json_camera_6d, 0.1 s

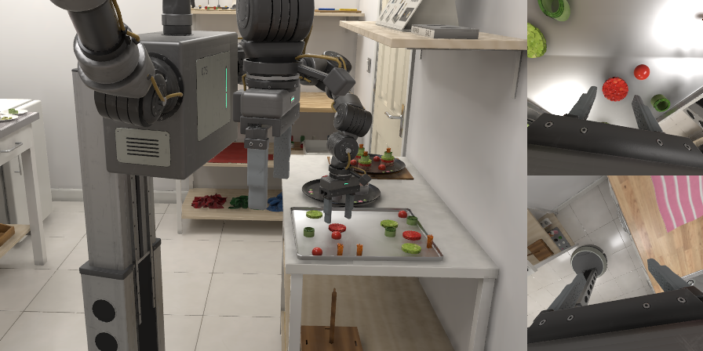R 9 9 693, -2 95 30, -25 29 -92, 110. L 214 118 1600, -2 95 30, -86 14 -49, 63. Base. Camera 1521, 2 -95 -30
{"right": {"position": [0.009, 0.009, 0.693], "rotation": [0.967, 0.091, -0.237, -0.254, 0.291, -0.923], "gripper": 0.110}, "left": {"position": [0.214, 0.118, 1.600], "rotation": [0.513, 0.269, -0.815, -0.858, 0.142, -0.493], "gripper": 0.063}, "base": [0.000, 0.000, 0.000]}

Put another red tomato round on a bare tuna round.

{"right": {"position": [0.009, 0.009, 0.693], "rotation": [0.967, 0.091, -0.237, -0.254, 0.291, -0.923], "gripper": 0.110}, "left": {"position": [0.215, 0.120, 1.601], "rotation": [0.512, 0.268, -0.816, -0.859, 0.142, -0.492], "gripper": 0.063}, "base": [0.000, 0.000, 0.000]}
